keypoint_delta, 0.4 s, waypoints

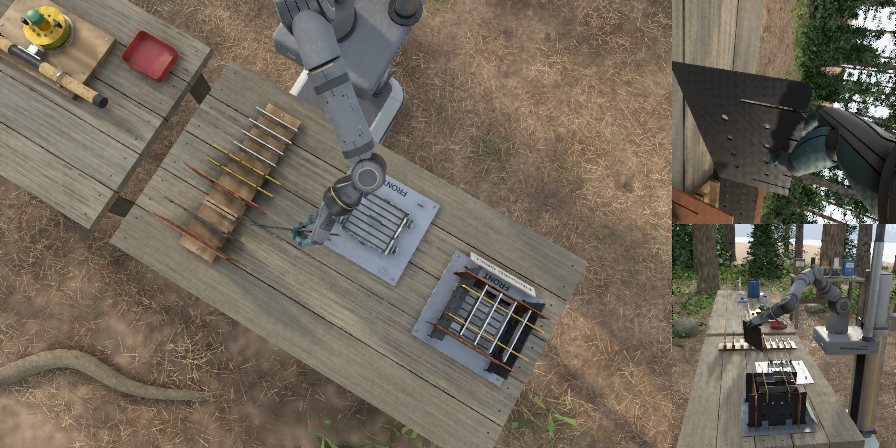R -82 939 123, -75 66 7, -13 -4 -99, 0, tips 12 35 104, 18 42 105, 8 44 104. Base. Camera 1919, 0 99 14, 100 0 0

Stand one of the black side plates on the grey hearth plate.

R572500536499499434513499435t504532481i498476486m496492496 B500500500
